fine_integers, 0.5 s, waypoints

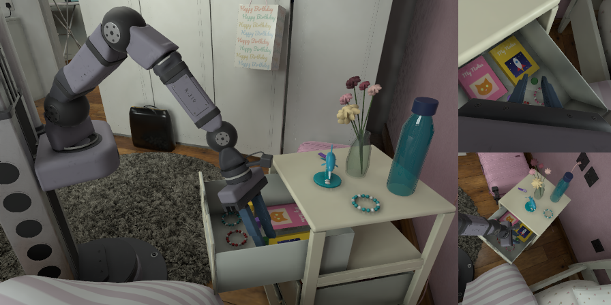R 428 -419 448, 22 -39 -90, -87 -49 0, 36. Camera 125 -874 983, 37 80 -48, 90 -43 -2
42778,-41910,44776,24640,-14346,5781,3615

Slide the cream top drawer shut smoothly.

40017,-39233,54780,24767,-14588,5497,2788
